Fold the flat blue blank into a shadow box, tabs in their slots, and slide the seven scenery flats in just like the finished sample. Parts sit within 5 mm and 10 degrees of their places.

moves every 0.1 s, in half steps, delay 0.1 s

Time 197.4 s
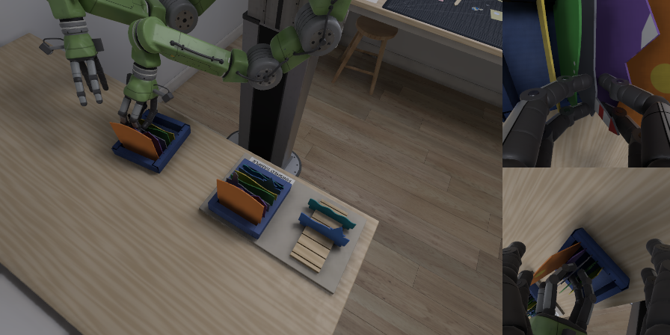C556 R403649410513589455473547584126t519426647i518574647m482574647r482426647e453627476 L429667400474591468461460417006t518520647i518498643m482498643r482520646e518635430

L507440497t500499500i500499500
L516428493
L539426481
L566434467
L587456456499500497500
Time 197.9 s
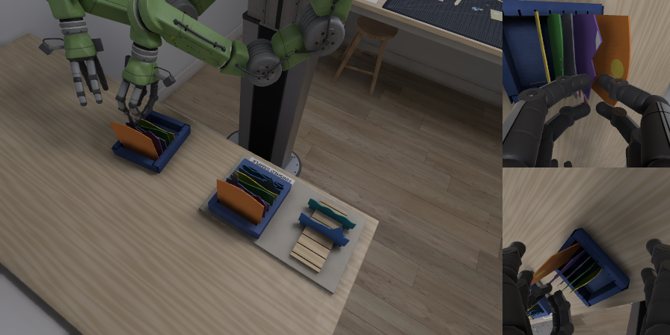C556 R403650410513588455473547584126t519426647i518574647m482574647r482426647e453627476 L439648395474591468461460417006t518519647i518497643m482498643r482520646e519631428

L598476449500502496500
L602492447
L603500445498500496500
L601504444498500496500
L599504440498502496500
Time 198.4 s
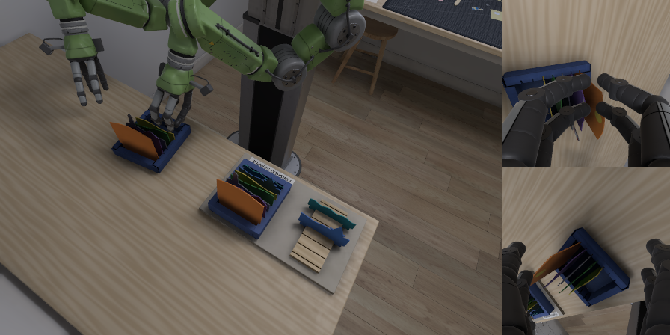C556 R403649410513588455473547584126t519426647i518574647m482574647r482426647e453627476 L463647382475591468460460418006t518519647i518497643m482498643r482520646e537634427

L595504438
L594502435499500497500
L594500433499500497500
L592498432
L587498428498500496500
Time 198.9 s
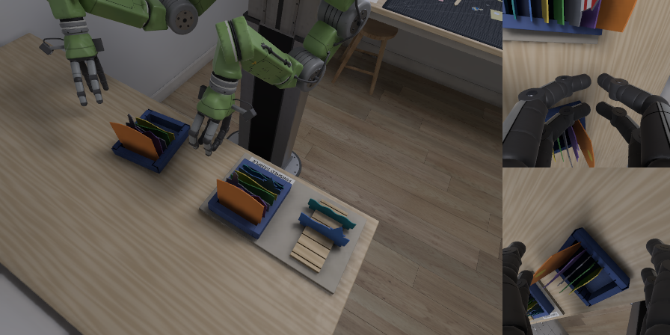C556 R403649410513588455473547584126t519426647i518574647m482574647r482426647e453627476 L488647364476592468458461418006t518519647i518497643m482498643r482520646e547635428

L586496426498502496500
L585496427
L587496428498500496500
L591498433498500496500
L594500440
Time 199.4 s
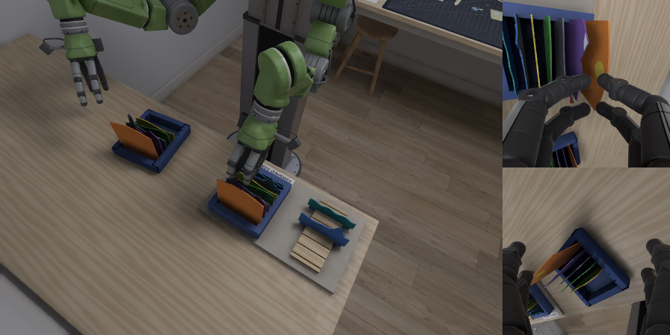C556 R403649410513589455473547584126t519426647i518574647m482574647r482426647e453627476 L514647342477592468456461419006t518519647i518497643m482498643r482520646e549633422

L597502446499500497500
L601506451498502496500
L603508459
L605510465499500497500
L608514471499500497500
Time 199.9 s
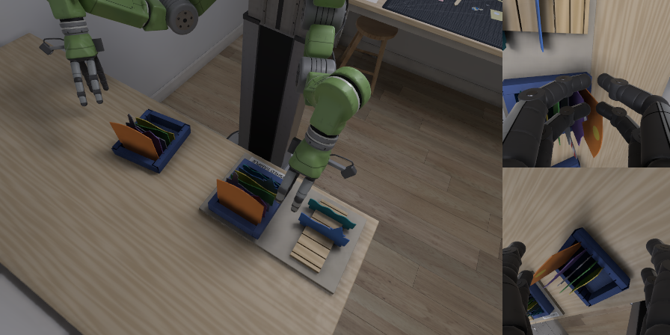C556 R403649410513589455473547584126t519426647i518574647m482574647r482426647e453627476 L538648330478592468454461420006t518519647i518497643m482498643r482520646e553631416

L608516476498502496500
L604522478
L597530478498500496500
L573540483
L547542491
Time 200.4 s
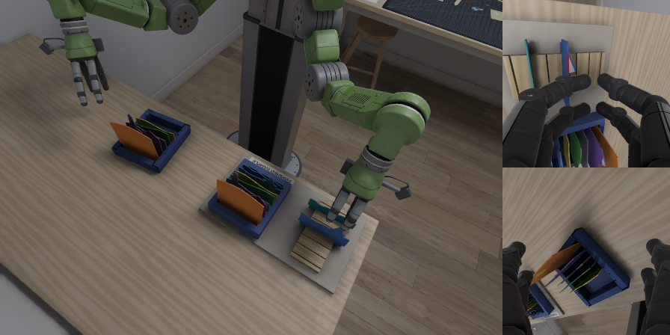C556 R403649409513589455473546584126t519426647i518574647m482574647r482426647e453627476 L564656324479592467452461421006t518519647i518497643m482498643r482520646e560632412

L523528497
hold
hold
hold
hold
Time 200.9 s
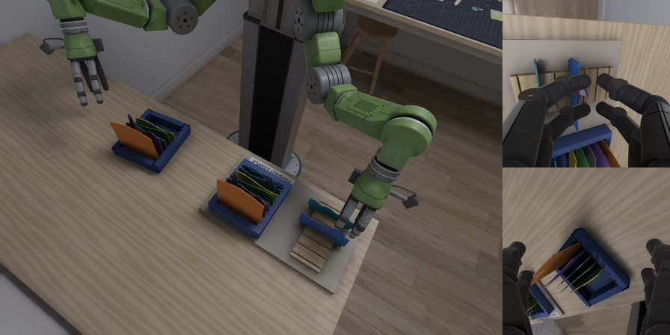C556 R403649409513589455473546584126t519426647i518574647m482574647r482426647e453627476 L567660323480592467452461421006t518519647i518497643m482498643r482520646e560633412

hold
L499500502
L498500503
hold
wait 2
L500522500500502500500
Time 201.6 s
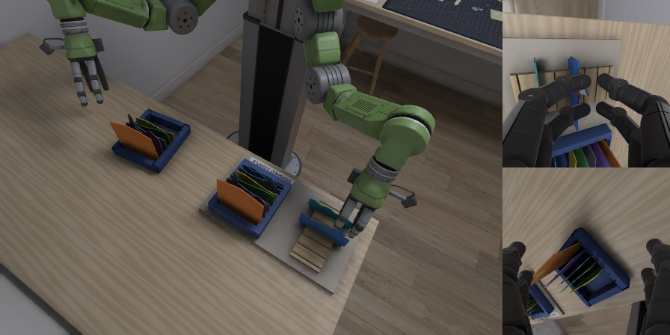C556 R403649409513589455473546584126t519426647i518574647m482574647r482426647e453627476 L567660323480592467452461421006t518519647i518497643m482498643r482520646e560633412

L500548500503502499500
L500558500
L502554501500502500500
L502538504
L503520507
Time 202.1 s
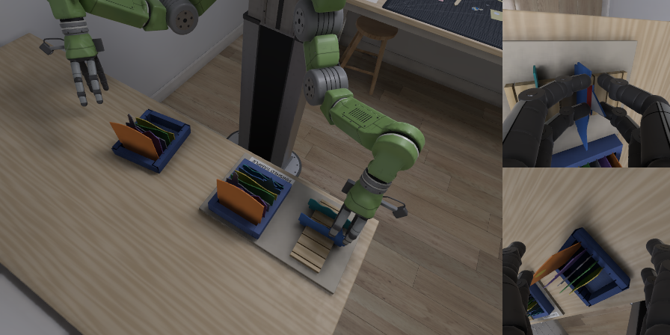C556 R403649409513589455473546584126t519426647i518574647m482574647r482426647e453627476 L567673323479593468451462421006t518519647i518497643m482498643r482520646e559637414

hold
L502500504
hold
hold
Lt500497500i500505497m500504497r500496500
L499498502i500506497m500505497
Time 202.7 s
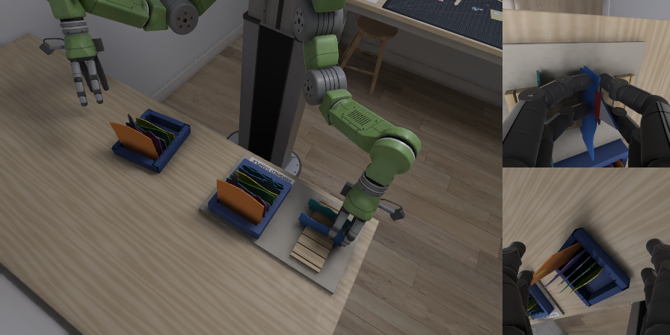C556 R403649409513589455473546584126t519426647i518574647m482574647r482426647e453627476 L567674324480593468451462422006t518519647i518497643m482498643r482520646e559637415

Li500506497m500505497r500497500
Li500504497m500504497
Li500504497m500504497
Lt500498499i500505497m500505497r500498500
Lt500497499i500506496m500506496r500496500
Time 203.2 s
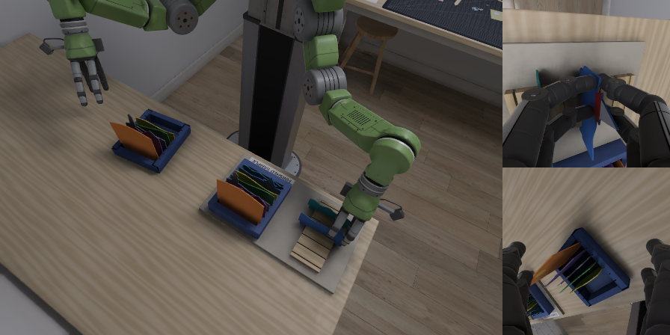C556 R403649409513589455473546584126t519426647i518574647m482574647r482426647e453627476 L567674324480593468451462422000t518517647i518503639m482503639r482517647e559637415

Lt500496498
Lt500495498r500495499
Lt500494498r500494498
hold
hold
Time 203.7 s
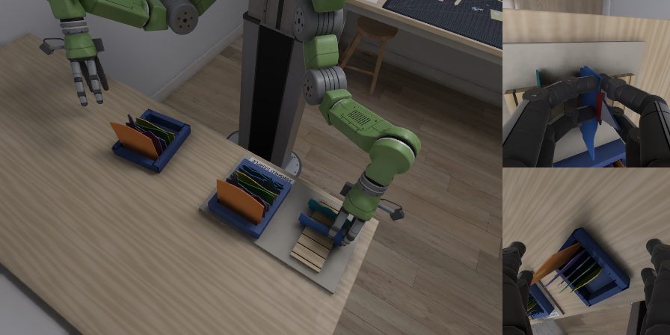C556 R403649409513589455473546584126t519426647i518574647m482574647r482426647e453627476 L567674324480593468451462422000t518517647i518505638m482505638r482517647e559637415

L502486501
L499472502
L491452504
L478434506
L458424508500498500500
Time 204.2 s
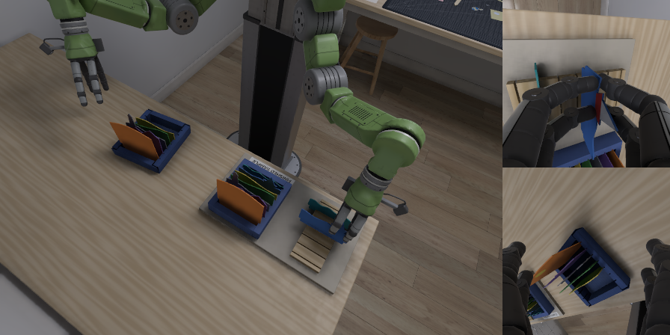C556 R403649409513589455473546584126t519426647i518574647m482574647r482426647e453627476 L565665324480592468451462422000t518517647i518504638m482505638r482517647e559635413

L440420511
L429420514500498500500
L422422514502498501500
L418428516502496501500
L416434520
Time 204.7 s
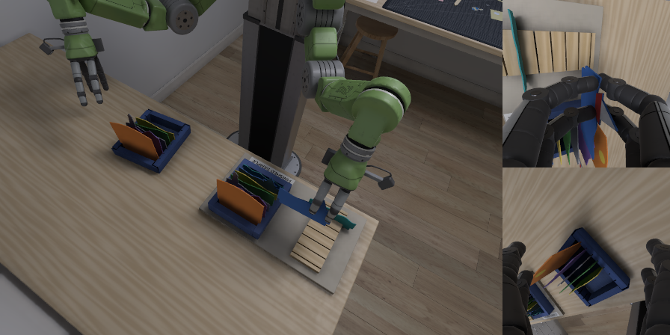C556 R403649409513589455473546584126t519426647i518574647m482574647r482426647e453627476 L546644327481593467453462420000t518517647i518504638m482505638r482517647e555628412

L412442527499498502500
L408452534499498502500
Re500502500 L405464541499496502500e478478522
Re498504499 L406478549e479484527
L407494554499498502500e479502527
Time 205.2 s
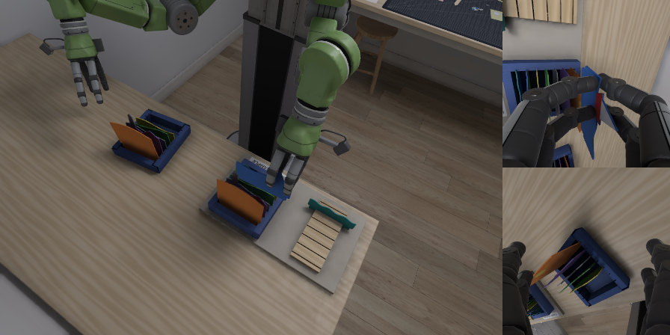C556 R403649410512589455473546584126t519426647i518574647m482574647r482426647e453627476 L521633337482592466456461419000t518517647i518504638m482505638r482517647e548623416

L410504561501498503500e485510526
L413508564501498503500
L418510567499496502500
L420512571
L423512575502498501500
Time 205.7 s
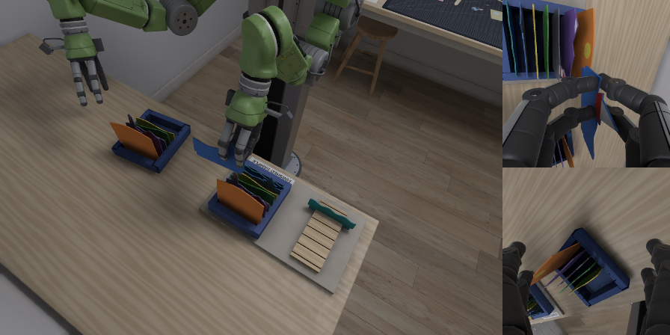C556 R403649410513589455473546584126t519426647i518574647m482574647r482426647e453627476 L497635354483592464458460418000t518517647i518504638m482505638r482517647e545626424

L423510578502498501500
Re500502500 L425508579e493494519
L427506583501498503500
L429506584
L431506585
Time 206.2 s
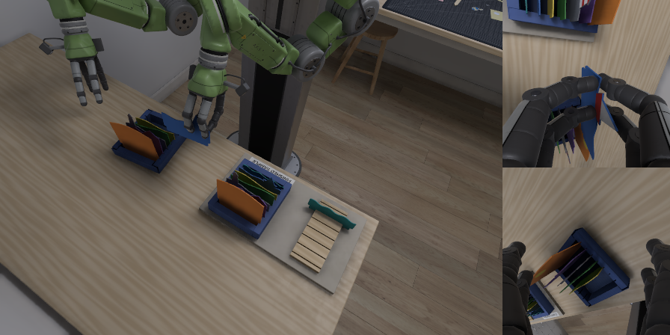C556 R403649410513589455473546584126t519426647i518574647m482574647r482426647e453627476 L477637376483592464461460417000t518517647i518504638m482505638r482517647e542626428

L432508583500498500500
L434510584
L434512584501498503500
L435518582501498503500
L441526576
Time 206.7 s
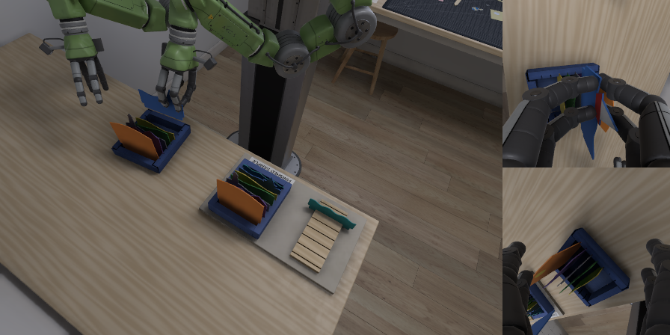C556 R403649410513589455473546584126t519426647i518574647m482574647r482426647e453627476 L458641399484591463463459417000t518517647i518504638m482505638r482517647e532625431

Re502492501 L457538556
Re502494501 L475544534e493514508
L491530515
hold
hold
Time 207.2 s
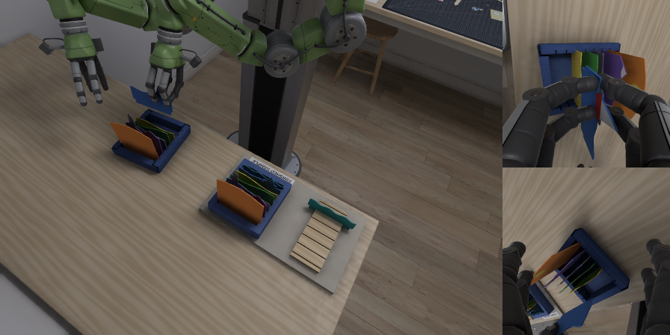C556 R403649410513589455473546584126t519426647i518574647m482574647r482426647e453627476 L451649408484591463463460417000t518517647i518504638m482505638r482517647e529628434

hold
hold
L502498501
hold
L504498500
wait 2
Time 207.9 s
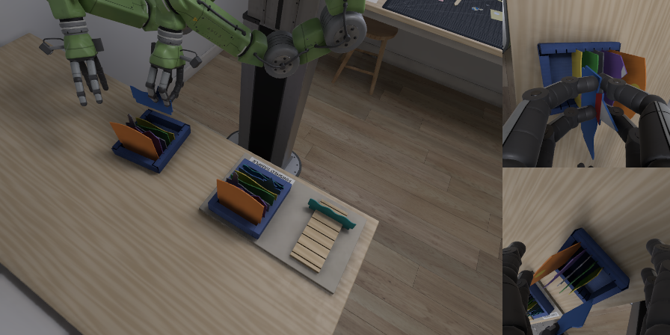C556 R403649410513589455473547584126t519426647i518574647m482574647r482426647e453627476 L451649408483592463462460417000t518517647i518504638m482505638r482517647e530628433

hold
Re497508498 L503538499502500501500e505528499
L503576499503500502500
L504590498503500502500
L504584498503500502500
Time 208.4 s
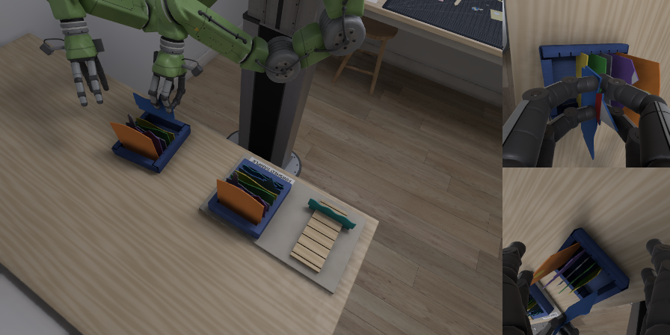C556 R403649410513588455473547584126t519426647i518574647m482574647r482426647e453628476 L451660407483592465463461416000t518517647i518504638m482505638r482517647e532635433

L504564500
L504532500
L502510501
hold
hold
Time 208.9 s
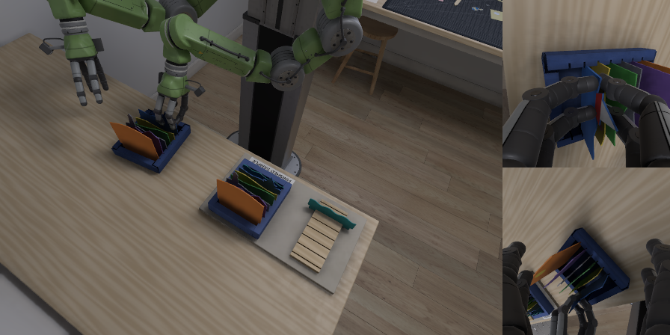C556 R403649410513589455473547584126t519426647i518574647m482574647r482426647e453628476 L451671407483592466463462415000t518517647i518504638m482505638r482517647e535639433

hold
L503506499
L503512499
L503508502
L503506502
hold
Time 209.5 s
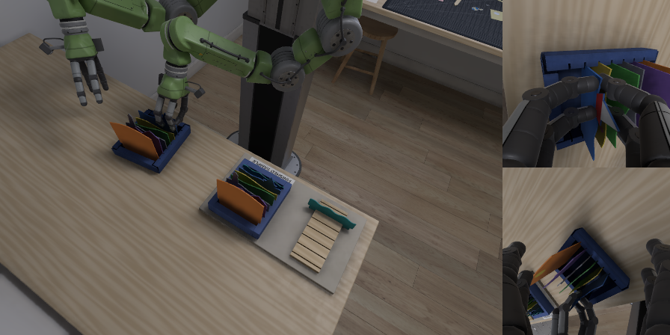C556 R403649410513589455473547584126t519426647i518574647m482574647r482426647e453628476 L451672407482592466463461416000t518517647i518505638m482505638r482517647e535639433

hold
hold
L504502500
L504496500
L504490500
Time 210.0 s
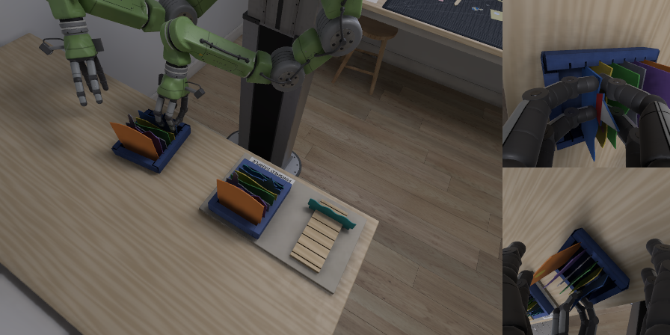C556 R403649410513589455473547584126t519426647i518574647m482574647r482426647e453628476 L451673407482592466463462415000t518517647i518505638m482505638r482517647e535639433

hold
L503496502
hold
hold
L502504501
